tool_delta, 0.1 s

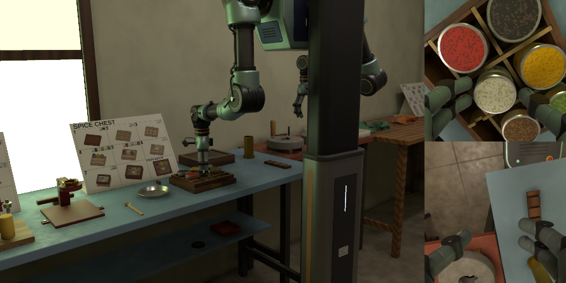R 430 243 1782, 0 100 0, -86 0 -50, 53, tips 0 -36 146, 12 35 147, -12 35 147. L -49 427 1512, 0 100 0, -3 0 100, 54, tips 0 36 145, 12 -34 146, -12 -35 147. Base. Camera 486, -1 20 98, 100 3 0

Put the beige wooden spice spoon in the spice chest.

R500500500500500500501t500500500i500500500m500500500 L505495479500500510501t500500500i500500500m500499500 B500500500
